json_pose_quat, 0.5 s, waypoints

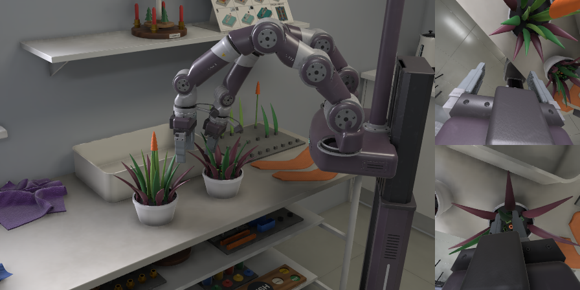R 510 -69 162, 22 -4 -98, -17 -98 0, 22. L 523 238 283, 0 0 -100, 0 -100 0, 94. Base. Camera 144 1649 922, 18 -90 -39, -98 -20 2
{"right": {"position": [0.510, -0.069, 0.162], "rotation": [0.010, 0.990, -0.087, 0.110], "gripper": 0.022}, "left": {"position": [0.523, 0.238, 0.283], "rotation": [0.000, 1.000, 0.000, -0.001], "gripper": 0.094}, "base": [0.000, 0.000, 0.000]}

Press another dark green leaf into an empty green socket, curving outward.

{"right": {"position": [0.509, -0.069, 0.149], "rotation": [0.013, 0.990, -0.086, 0.110], "gripper": 0.000}, "left": {"position": [0.523, 0.238, 0.284], "rotation": [-0.001, 1.000, 0.000, -0.001]}}
